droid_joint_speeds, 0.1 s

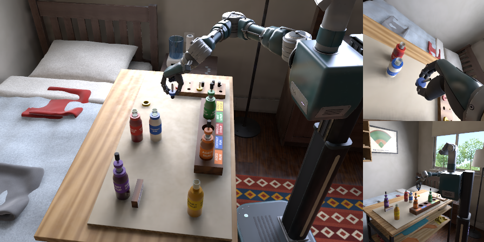R joints 80 64 -81 121 49 -87 82, 519 -243 208, 0 0 -100, 90 -43 0, 23, tips 16 27 124, 24 65 125, 6 65 125, -10 42 56, -22 42 51. Torso joints 718. Base. Camera 630 845 934, -11 -77 -63, -99 13 2

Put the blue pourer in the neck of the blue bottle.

[0.13, -0.61, 0.05, -0.60, 0.08, -0.03, -0.25, 0.92, 0.000, 0.000, 0.000, 0.000, 0.000, 0.000, 0.000, 0.000, 0.000, 0.000, 0.000, 0.000, 0.000, 0.000, 0.000, 0.001, 0.000, 0.000, 0.00]
